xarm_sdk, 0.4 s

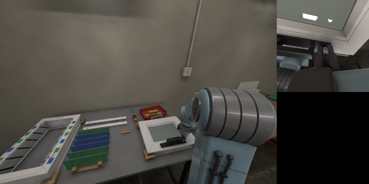R 367 -190 64, 1 0 -100, 40 -92 0, 12. Camera 30 165 557, 90 -20 -40, -22 -98 0
arm.set_servo_cartesian([366.6, -190.0, 63.8, 179.8, -0.3, 23.7])
arm.set_gripper_position(145)

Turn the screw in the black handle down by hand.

arm.set_servo_cartesian([362.5, -193.5, 63.8, 179.6, 0.0, 69.0])
